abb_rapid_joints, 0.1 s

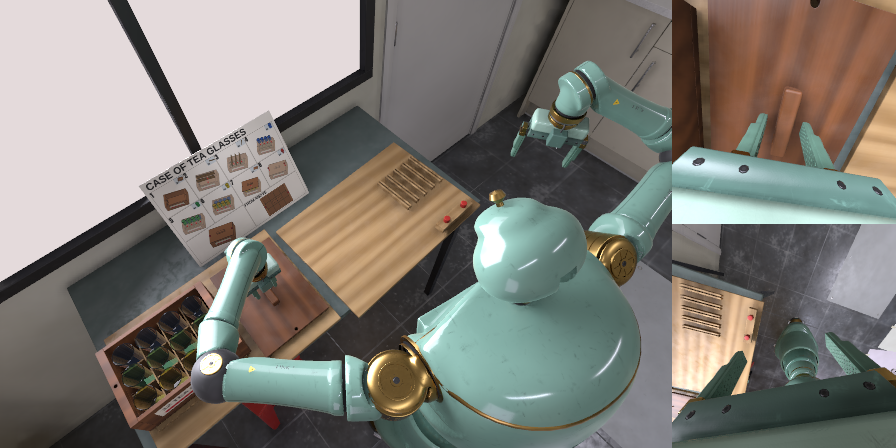R joints 140 78 -98 122 -124 147 -143, 341 -361 317, 1 0 -100, -74 -67 -1, 110. L joints 99 63 -106 97 115 -89 72, 488 369 52, 0 -1 -100, 19 -98 1, 46. Torso joints 302. Base. Camera 7 353 1066, 48 -22 -85, -48 -87 -5
T_ROB_R: MoveAbsJ [140.5,77.7,-97.8,121.7,-123.5,147.1,-143.0], vmax, fine, tool0;
T_ROB_R: g_MoveTo 110.0;
T_ROB_L: MoveAbsJ [99.3,62.5,-105.6,97.5,114.6,-89.0,71.9], vmax, fine, tool0;
T_ROB_L: g_MoveTo 46.0;
Set_torso [302.4];
Set_base [0.0,0.0,0.0];

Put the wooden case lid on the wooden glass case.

T_ROB_R: MoveAbsJ [140.4,77.7,-97.8,121.7,-123.5,147.0,-143.0], vmax, fine, tool0;
T_ROB_L: MoveAbsJ [98.3,62.5,-105.7,97.3,113.4,-87.6,71.4], vmax, fine, tool0;
Set_base [0.0,0.1,0.0];
